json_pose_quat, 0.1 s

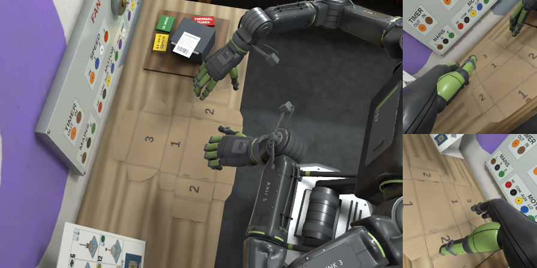R 508 -99 946, 5 7 -100, 61 79 9, 92, tips 44 5 125, 22 111 122, 4 114 124, -13 110 121, -28 104 103. L 404 130 1019, -1 -1 -100, -100 0 1, 0, tips 64 -95 80, 23 -80 105, 5 -84 112, -13 -78 106, -32 -69 91. Base. Camera 378 484 1973, 12 -38 -92, -95 -31 1
{"right": {"position": [0.508, -0.099, 0.946], "rotation": [0.014, 0.323, 0.946, 0.040], "gripper": 0.092, "thumb": [0.044, 0.005, 0.125], "index": [0.022, 0.111, 0.122], "middle": [0.004, 0.114, 0.124], "ring": [-0.013, 0.110, 0.121], "little": [-0.028, 0.104, 0.103]}, "left": {"position": [0.404, 0.130, 1.019], "rotation": [0.005, 0.707, -0.707, 0.001], "gripper": 0.000, "thumb": [0.064, -0.095, 0.080], "index": [0.023, -0.080, 0.105], "middle": [0.005, -0.084, 0.112], "ring": [-0.013, -0.078, 0.106], "little": [-0.032, -0.069, 0.091]}, "base": [0.000, 0.000, 0.000]}

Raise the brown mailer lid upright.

{"right": {"gripper": 0.043, "thumb": [0.068, 0.090, 0.083], "index": [0.027, 0.144, 0.097], "middle": [0.004, 0.145, 0.110], "ring": [-0.016, 0.135, 0.107], "little": [-0.037, 0.119, 0.090]}, "left": {"index": [0.023, -0.081, 0.106], "middle": [0.005, -0.084, 0.111], "ring": [-0.013, -0.079, 0.106], "little": [-0.032, -0.069, 0.092]}}
